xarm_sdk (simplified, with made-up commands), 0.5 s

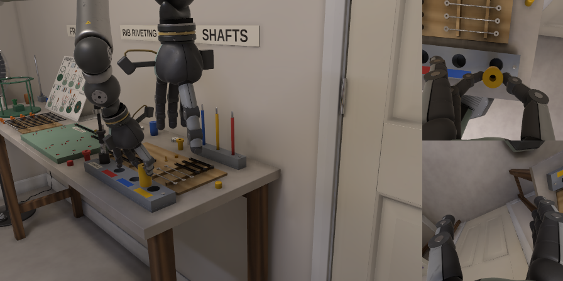R 483 -373 274, 0 0 -100, 0 100 0, 126, tips 0 -75 145, 23 74 147, 0 74 147, -23 74 147. L 451 -71 97, 33 19 -92, 41 -91 -4, 25, tips 0 23 144, 23 -84 143, 0 -20 146, -23 -84 143. Base. Camera 325 -989 465, 30 90 -32, 94 -33 -4
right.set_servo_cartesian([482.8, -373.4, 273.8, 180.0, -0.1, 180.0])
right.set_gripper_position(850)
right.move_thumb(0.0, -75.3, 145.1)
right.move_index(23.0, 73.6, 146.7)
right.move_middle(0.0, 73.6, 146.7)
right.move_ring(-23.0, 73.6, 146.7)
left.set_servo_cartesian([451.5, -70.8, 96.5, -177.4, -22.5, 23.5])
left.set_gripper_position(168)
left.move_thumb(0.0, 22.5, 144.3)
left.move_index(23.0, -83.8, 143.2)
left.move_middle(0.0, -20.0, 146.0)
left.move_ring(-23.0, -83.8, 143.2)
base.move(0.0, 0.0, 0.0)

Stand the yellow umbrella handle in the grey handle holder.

right.set_servo_cartesian([482.9, -373.6, 273.8, 180.0, 0.0, 180.0])
left.set_servo_cartesian([469.8, -67.6, 89.5, -177.4, -22.5, 23.5])
left.set_gripper_position(69)
left.move_thumb(0.0, 9.2, 139.7)
left.move_index(23.0, -88.6, 139.3)
left.move_middle(0.0, -0.6, 138.5)
left.move_ring(-23.0, -88.6, 139.3)
base.move(-0.1, -0.1, 0.0)
